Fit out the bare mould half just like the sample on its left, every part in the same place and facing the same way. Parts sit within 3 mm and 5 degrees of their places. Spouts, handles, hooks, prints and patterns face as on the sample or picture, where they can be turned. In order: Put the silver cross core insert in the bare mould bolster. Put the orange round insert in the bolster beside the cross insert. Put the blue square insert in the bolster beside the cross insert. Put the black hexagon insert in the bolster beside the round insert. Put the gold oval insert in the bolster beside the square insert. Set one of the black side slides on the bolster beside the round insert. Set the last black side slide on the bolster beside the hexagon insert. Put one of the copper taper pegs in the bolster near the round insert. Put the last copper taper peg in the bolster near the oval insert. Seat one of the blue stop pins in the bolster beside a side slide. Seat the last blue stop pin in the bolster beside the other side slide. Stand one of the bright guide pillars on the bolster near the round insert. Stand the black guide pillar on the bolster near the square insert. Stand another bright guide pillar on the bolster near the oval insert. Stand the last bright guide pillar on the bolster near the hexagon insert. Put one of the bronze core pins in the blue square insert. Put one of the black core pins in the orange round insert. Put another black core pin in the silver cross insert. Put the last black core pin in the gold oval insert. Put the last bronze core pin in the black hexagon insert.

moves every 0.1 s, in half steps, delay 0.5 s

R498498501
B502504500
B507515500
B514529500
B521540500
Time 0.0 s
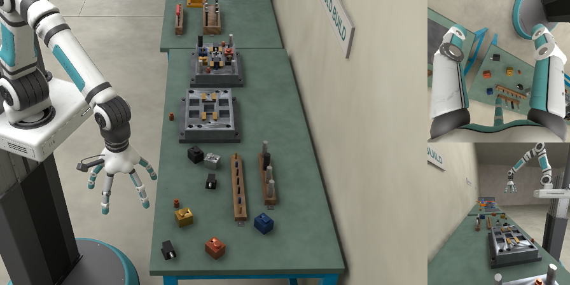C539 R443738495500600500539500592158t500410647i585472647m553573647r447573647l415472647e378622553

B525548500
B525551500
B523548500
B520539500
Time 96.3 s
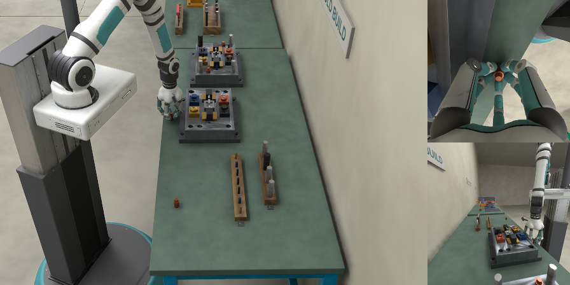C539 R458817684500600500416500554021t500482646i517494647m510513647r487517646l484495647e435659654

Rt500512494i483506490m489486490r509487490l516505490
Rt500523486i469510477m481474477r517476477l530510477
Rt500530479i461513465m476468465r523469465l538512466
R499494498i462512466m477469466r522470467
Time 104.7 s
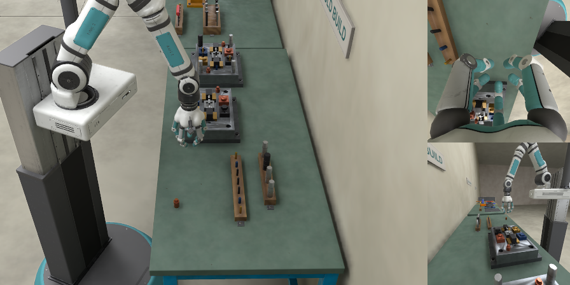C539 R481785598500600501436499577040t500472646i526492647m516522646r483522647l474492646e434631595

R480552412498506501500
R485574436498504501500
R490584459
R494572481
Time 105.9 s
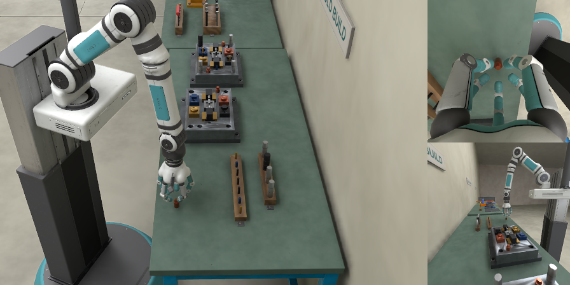C539 R472808557500600500445500583040t500472646i526492647m516522646r483522647l474492646e448647568

R498530501t500504500i495501500m497497500r503496500l504501500
R498534499
R498530499t500504500i495502500m497496500r503496500l504501500
R498522499499500498500t500504500i495502500m498496500r503496500l504501500
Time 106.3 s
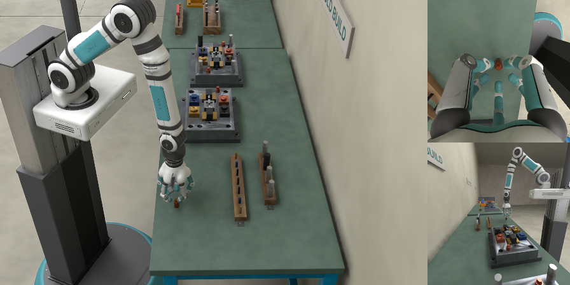C539 R472808557500600500446500584040t500472646i526492647m516522646r483522647l474492646e448647568

R496514501t500504500i495502500m498496500r503496500l504501500
R498506501t500504500i495502500m497496500r503496500l504501500
Rt500504500i495502500m497496500r504496500l504502500
R498498499t500504500i495502500m497496500r504496500l504502500
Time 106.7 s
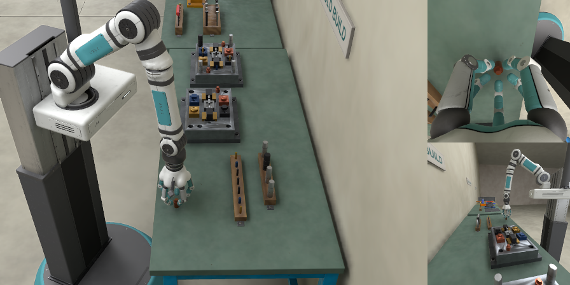C539 R472814557499600500446500584032t500475646i522492647m514520646r486519647l477493646e452652566

Rt500504500m497496500r502497499l505502500
Rt500504500i499500499m497496500r500500499l503501500
Rt500505497i490503494m495493495r507491494l508502495
Rt500516490i474509482m486480483r517478483l524507484
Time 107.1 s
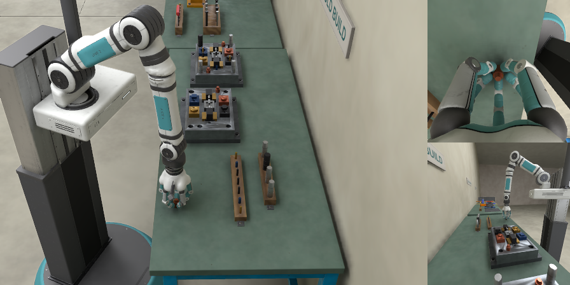C539 R472817557500600500446500584022t500480646i517495647m511516647r489514647l481494646e453654566

Rt500525481i463512468m478470469r523468469l535511470
Rt500528479i460513464m477469466r524467465l538512466
Ri461513464
R498496501i462513465l537511467
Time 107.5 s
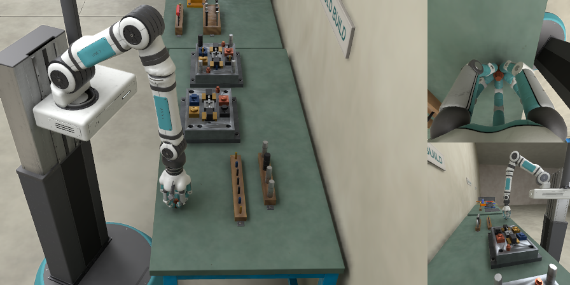C539 R472816557500600500446500584017t500483647i515495648m509513648r490514647l484495647e453654566

R498480501
R499462502
R500438513
R503420526
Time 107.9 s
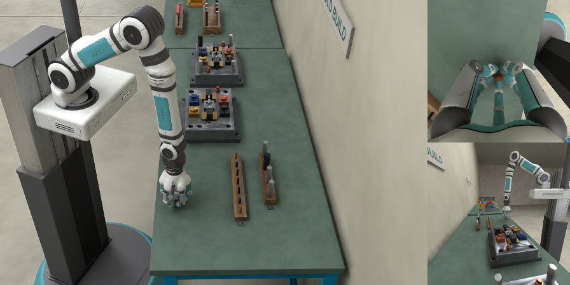C539 R472817557500600500446500584013t500485645i513495646m508511646r492512646l485496646e453654566

R508420550
R511436574
R516460591
R516480597
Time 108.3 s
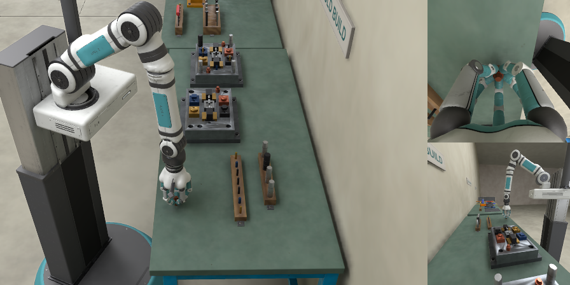C539 R472811558500600500446500584013t500485645i513496646m508511646r492512646l485496646e449647569

R517492601
R517496601
R517498601
R518500603
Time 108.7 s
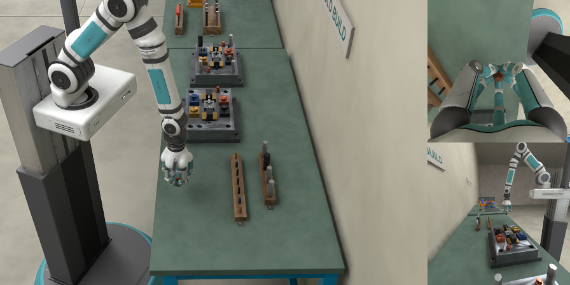C539 R474796570500600499446501584013t500485645i513496646m508511646r492512646l485496646e441637582

R518500603
R515500602
R517498601r523467466l538510467
R517498601
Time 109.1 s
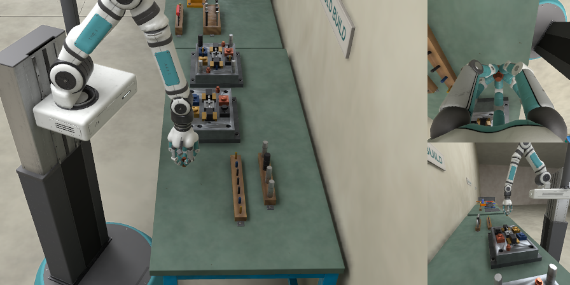C539 R478794592500600499446501584013t500485645i513496646m508511646r492512646l485496646e442637595

R518498603
R517500601
R516498597
R514498590
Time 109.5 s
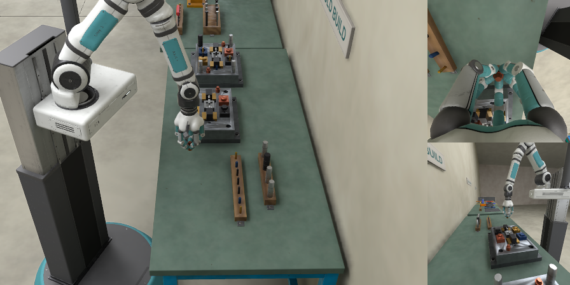C539 R482795615500600499446501584013t500485645i513496646m508511646r492512646l485496646e443638608

R511498567
R507498544
R502496522
hold
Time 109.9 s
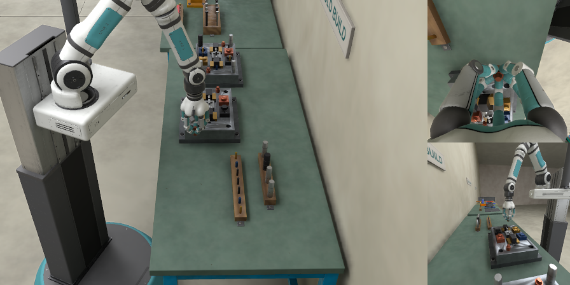C539 R487795637500600499446501584013t500485645i513496646m508511646r491512646l485496646e443642620

hold
hold
R499504498504500499500
R498510499506500498500
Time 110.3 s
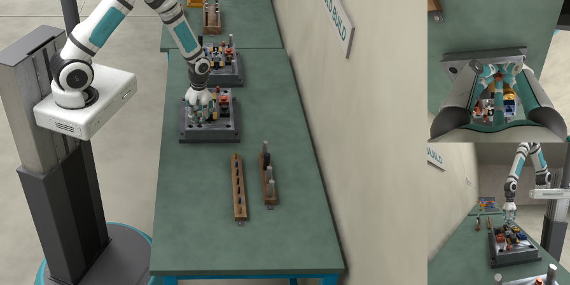C539 R489795651500600499446501584013t500485645i513496646m508511646r491512646l485496646e443644625

R497514497
R498516499
R498514499
R498510499
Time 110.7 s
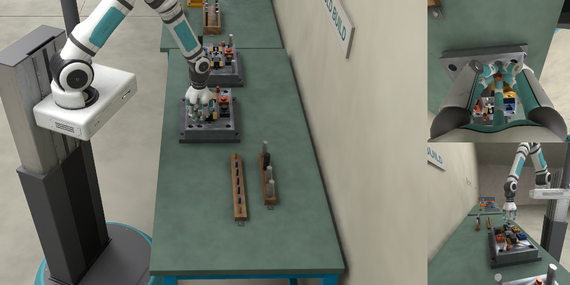C539 R489795651500600500446500584013t500485645i513496646m508511646r491512646l485496646e444644625

R498508499
R498508499
R498504499i462513466m477470467l538509466
hold
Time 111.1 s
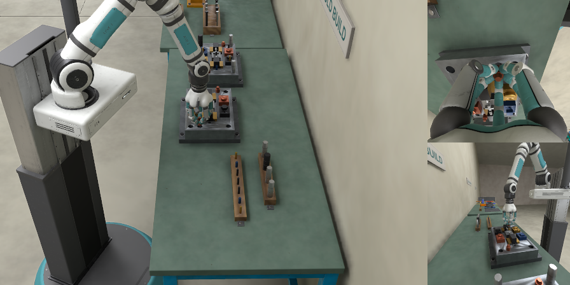C539 R489798651501600502446499584013t500485645i513496646m508511646r491512646l485496646e446647626

hold
R495512497
R495522497
R495526497
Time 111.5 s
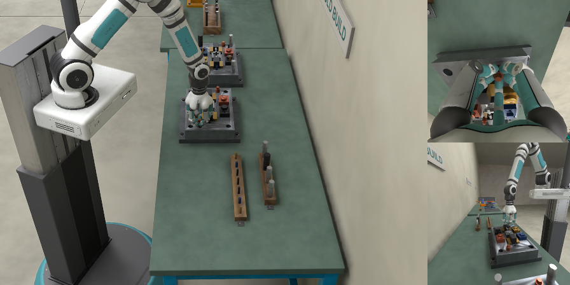C539 R489800651501600502446499584013t500485645i513496646m508511646r491512646l485496646e446648626

R494530495i461512465m478469467r524467465l537511468
R494530495
hold
hold
R495510497t500514491i478507485m487482486r514481485l521506486
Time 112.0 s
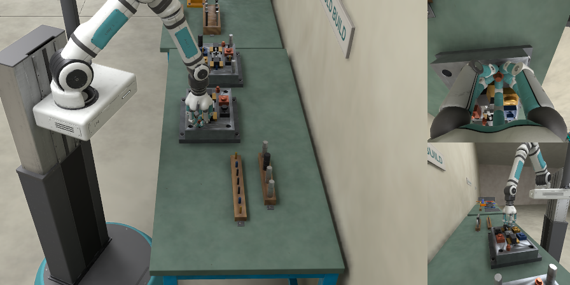C539 R489801651501600502446499584013t500485645i513496646m508511645r491512646l485496645e447649627

R497500497t500501500i499500500m500499500r500499500l501500500
R497498497t500499500i500501500m500501500r500501500l500501500
R497500497i500500499l500500499
Rt500500499m500500499r500500499l500500499
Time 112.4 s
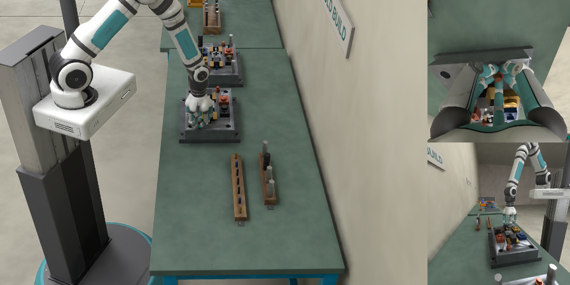C539 R489803651501600502446499584013t500485645i513496646m508511645r492512646l485496645e448649627

R498498499t500500499i500500499m500500499r500500499l500500499
R498482499t500496499i504499499m503503499r497503499l496498499
R498468499t500490500i510497499m506508499r494507499l492497500
R498462499t500491501i510496500m505507500r495507500l493497501
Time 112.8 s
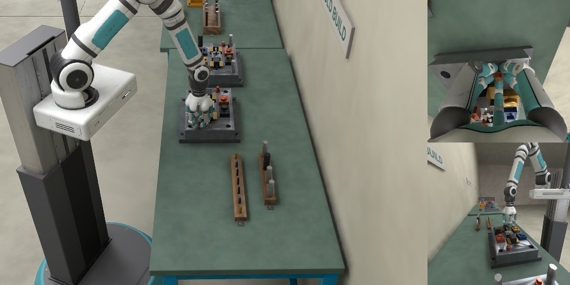C539 R489802651501600502446499584018t500483646i515495647m509513646r490514647l483496646e447649627

R498466499t500496501i506498501m503505501r497504501
R498478499t500500501l499499501
Ri500500501
hold
hold
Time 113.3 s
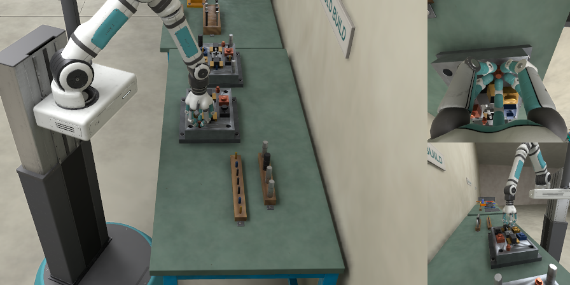C539 R489798651501600502446499584030t500476645i521493645m513518645r487518646l478494645e445646625

Rl499500500
Rt500491504i512496504m506507504r495507503l487496504
Rt500471506i542486505m518524506r482524506l458486505
Rt500451503i565479496m530541503r472538503l438480497
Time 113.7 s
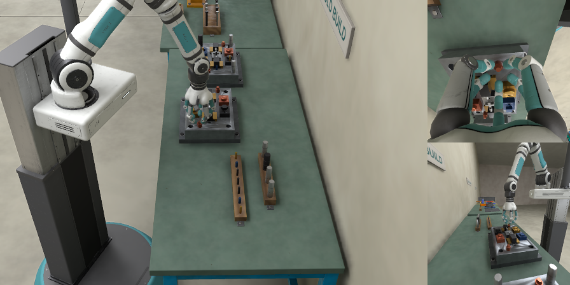C539 R489795651501600502446499584035t500474646i525492647m515521646r485521647l476492647e443644625

Rt500451497i565479485m531542497r469543497l434478484
Rt500465494i548484478m522530494r478531494
hold
Ri513496489l488496491
Rm501502499l491497492
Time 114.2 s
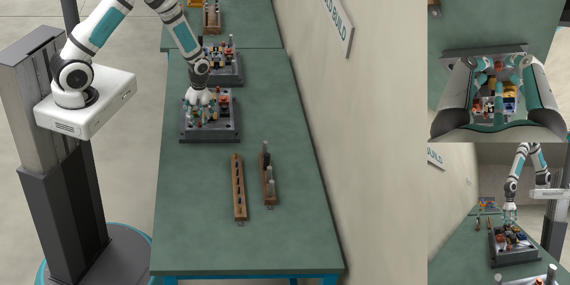C539 R489795651501600502446499584073t500455652i550484653m526536652r474535652l450484653e443644625

Rl493498494
Rt500505500m499499500r501499500
R498492499t500508500m497496500r503496500
R499486496t500510500m495493500r505493500
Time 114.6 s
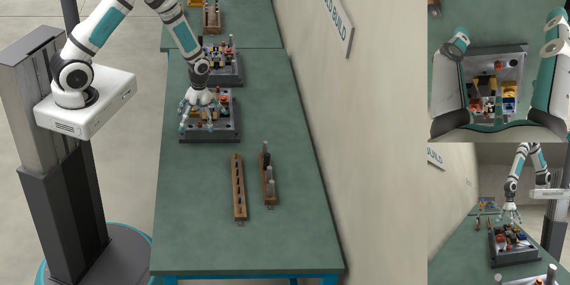C539 R489795651501600502446499584158t500411647i608465633m552572647r448572647l395466636e443644625

R504480491500502500500t500510500m494492500r506492500
R508478485500504500500t500508500m494492500r506492500
R514478477500508500500t500506500m494492500r506492500
R520478469500512500500t500504500m494492500r506492500
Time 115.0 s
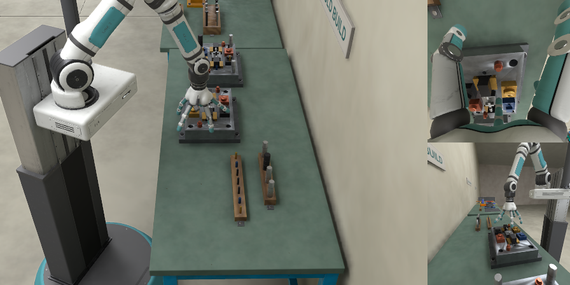C539 R489795651501600502446499584158t500413647i612464629m552572647r448572647l388464630e443644625

R527482465500514500500t500505500m494491500r506492500
R528488461500516500500t500506500m494491500r506491500
R528492461498520501500t500507500m494491500r506491500
R528494461498522501500t500507500m493491500r506491500
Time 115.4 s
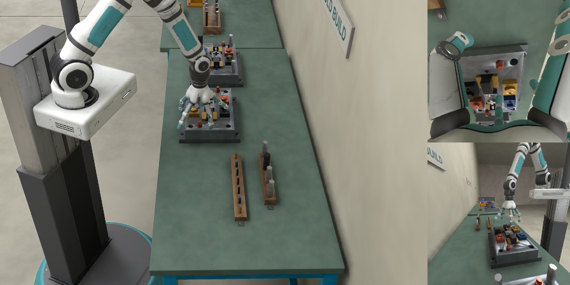C539 R491791649501600502447499585135t500426647i612464629m545562647r455562647l387463629e442641622

R528496461500522500500t500507500m493491500r506491500
R527498459499522498500t500508500m493491500r507491500
R528498461499524498500t500508500m493491500r507491500
R528498461498524501500t500508500m493491500r507491500
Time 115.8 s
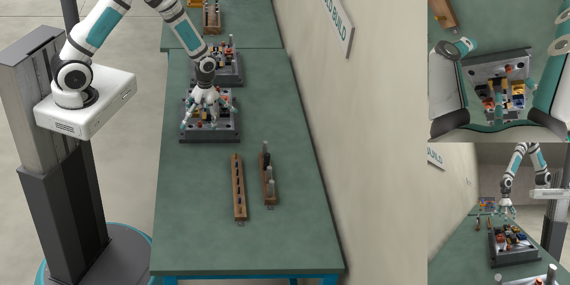C539 R497788641501600502458498591113t500432647i612464629m537551647r463551647l387463629e443641617

R528498461498524501500t500509499m493491499r507491499
R530498460500526500500t500510499m493490499r507490499
R527498459500526500500t500510500m493490500r507490500
R527498459498524501500t500511500m493490500r507490500
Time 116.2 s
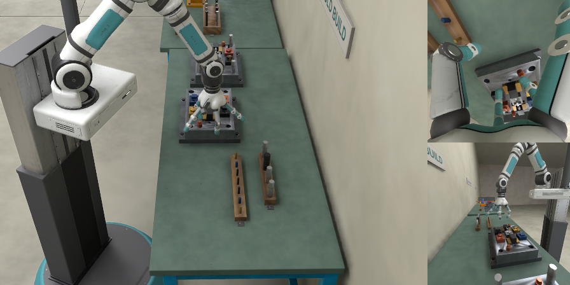C539 R504787633501600501474499596089t500442647i612464629m529540647r470541647l387463629e446642613

R528498461498522501500t500511500m493491500r507491500
R528498461499522498500t500511500m497496500r503495500
R528502461499522498500t500511500m497496500r503496500
R528504461500520500500t500511500
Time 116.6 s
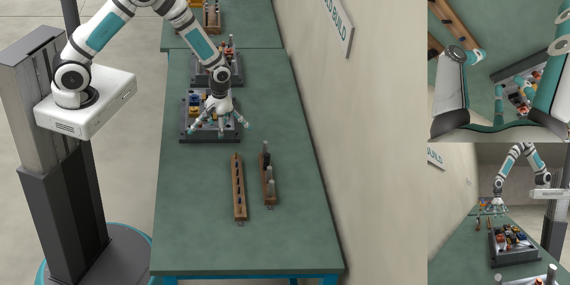C539 R511787624500600501493499600063t500453646i612464629m521529646r479530647l387463629e450644608

R527512463500516500500t500502499m497496498r503496498
R523520464500514500500t500510494i499500502m493490494r508490494l502501502
R520528469500512500500t500502500i501500500m501500500r501500500l500500499
R516534477500508500500t500502500i499500501m500499500r501499500l501500500
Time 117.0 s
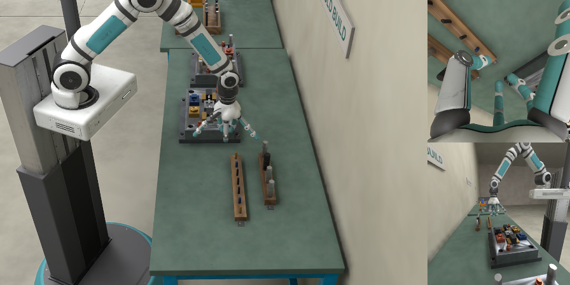C539 R517787615501600500510500600039t500467646i612464629m515521647r485521647l387463629e453646604

R510536485498506499500t500508497i496501504m496494497r504494497l503501502
R505534488t500518490i494502505m490487491r509487491l505502504
R502528493t500497502i501500499m503505502r496505502l498499499
R499524496t500491506l497499498
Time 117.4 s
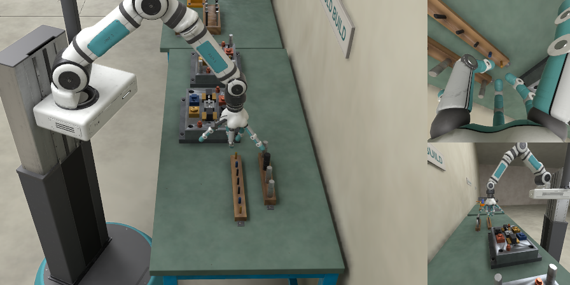C539 R523791608500600500522500598021t500478643i613463629m510514644r490514644l388464630e458652601

R498516499502500499500l496499497
R498512499i502499498
hold
hold
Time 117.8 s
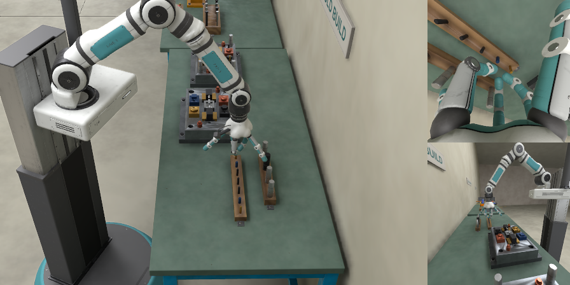C539 R526799605500600499525501597004t500489639i608465633m507507640r494507640l392465632e462657600

hold
hold
R498512499t500503500m499498500r501498500
R498526499t500504500m498497500r502497500
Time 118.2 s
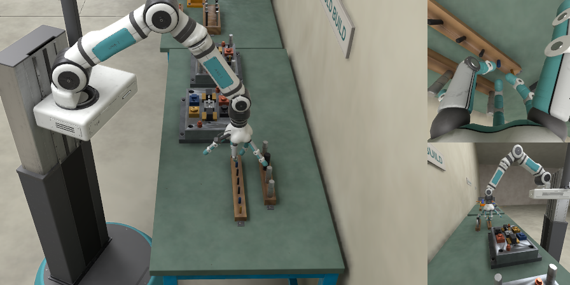C539 R526803604500600500526500597028t500478646i612464630m513518646r487518646l387464629e463659600

R498532501t500504500
R498528501t500504500m498497500r503497500
R496520499t500504500m498497500r503497500
R496512499t500504500m498497500r503497500
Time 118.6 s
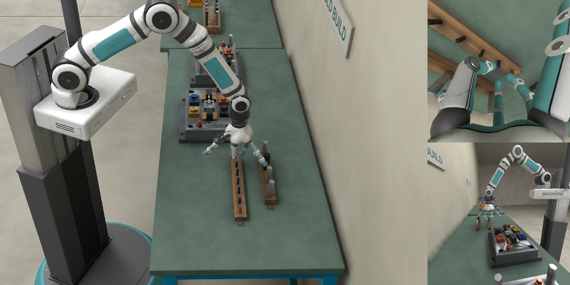C539 R526804604500600500525500597028t500478646i612463629m513518646r487518646l387463629e464660600

R498506499t500505500m497497500r502496500
Rt500504500m497496500r502496500
Rt500505500r503496500
Rt500505500m497496500r503496500
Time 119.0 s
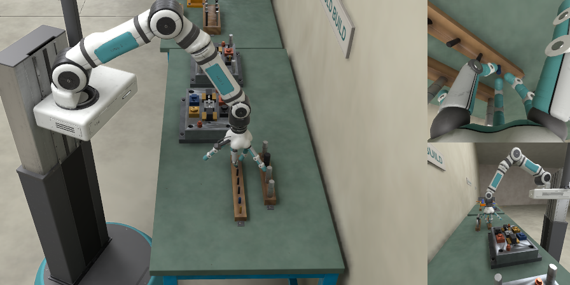C539 R526810604500600500525500597019t500484646i612463629m511515646r490515646l387463629e466664600

Rt500499500m497496500r501499500
Rt500504497m498497498r503496497l501500500
Rt500513492i496501504m494492493r507491493l503501503
Rt500517490i494502505m493490492r509489492l506502505
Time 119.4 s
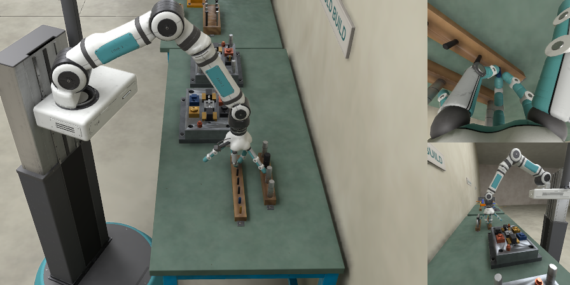C539 R526811604500600500525500597009t500489647i612463629m508511647r492511647l387463629e467665600

R498496499i494502505l506502505
R498490499t500514491i494502505r508489492l506502505
R498484499i494502505m492490492l506502505
R496486499i494502505l506502505
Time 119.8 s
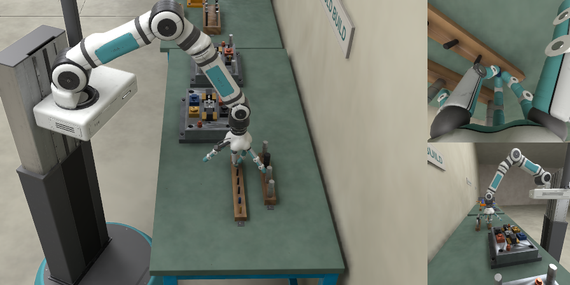C539 R526811604500600500525500597006t500490646i612463630m507509646r493509646l388464630e467665600

Ri494502504l506502504
Ri496502503l505501503
hold
R498494499i497501502l505501503
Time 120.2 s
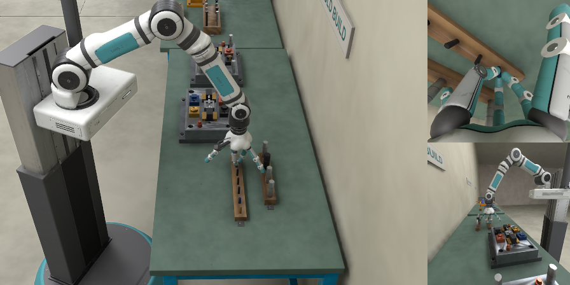C539 R526810604500600500525500597005t500491646i604466636m507509646r493509646l395466636e466664600

R498480499
R498460501
R497432503
R496410509500502500500
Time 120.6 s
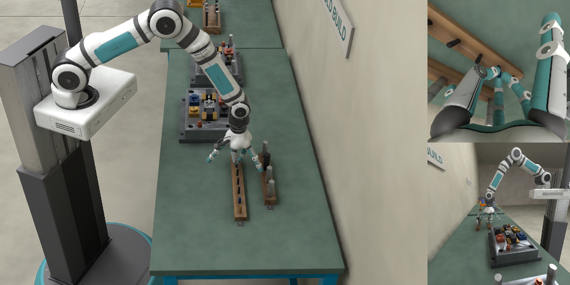C539 R526809604500600500525500597005t500491646i599468641m507509646r493509646l402468641e466664600

R491400519500504500500
R488402531498506501500r509488491l501501500
R483412549498508501500t500517489m491488491r510487490
R480428568499512498500t500518487m490487489r511485488l502501501
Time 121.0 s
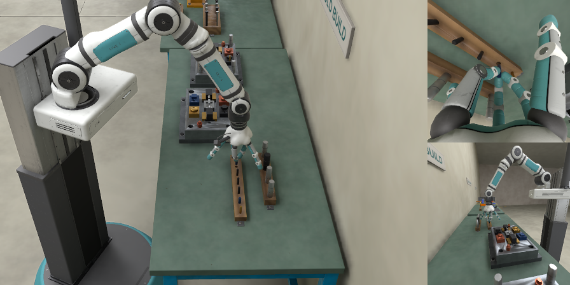C539 R526801605500600500525500597005t500491646i596469642m507509646r493509646l406469643e462658600

R475452585499518498500t500519487m489486489l503501502
R472474596499524498500l504501502
R471490600498526499500i499500500l502501501
R472494602498528499500
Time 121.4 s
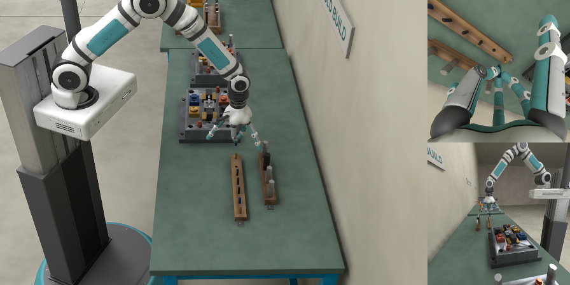C539 R524781612501600499530501595005t500491646i596469642m507509646r493509646l407470643e452646603

R470498603498530499500i499500501l501500500
R469498601499532496500i497501501
R469498601499534496500i498501501
R470498603498534499500i501500499
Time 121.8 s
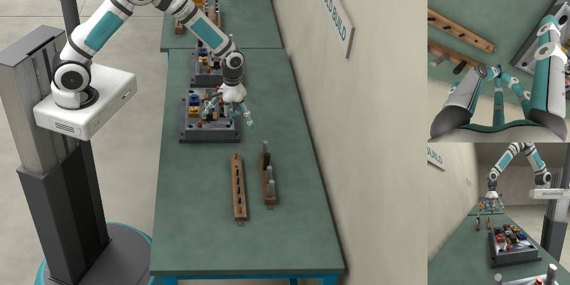C539 R519774632502600497545501589005t500491646i596469642m507509646r493509646l410471645e446642612

R470498603498534499500i498501501
R472498602498532499500
R469498601498532499500
R469498601498530499500
